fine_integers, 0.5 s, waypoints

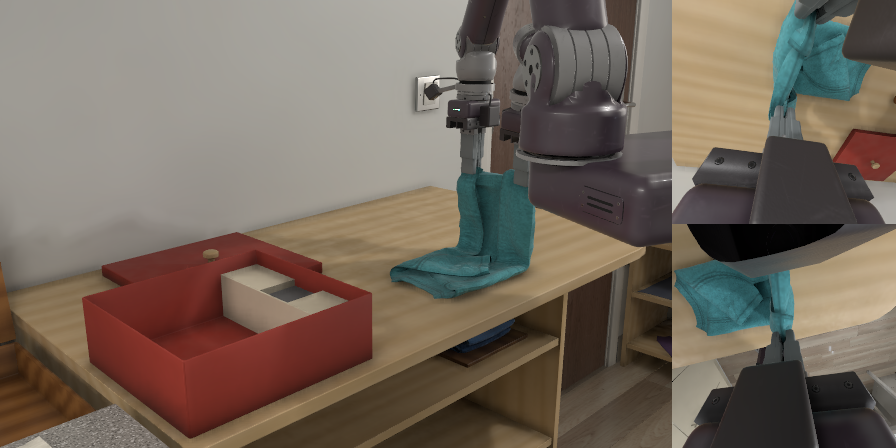R 346 60 170, 14 -7 -99, 35 -93 12, 7. L 460 101 170, -2 3 -100, -37 93 3, 3. Base. Camera -724 779 456, 91 -32 -28, -33 -94 -2
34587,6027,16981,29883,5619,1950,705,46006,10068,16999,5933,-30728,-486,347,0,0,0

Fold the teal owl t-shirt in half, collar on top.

33483,8944,17286,30003,5631,1923,477,44875,13064,17292,6002,-30694,-557,97,-16,50,-6
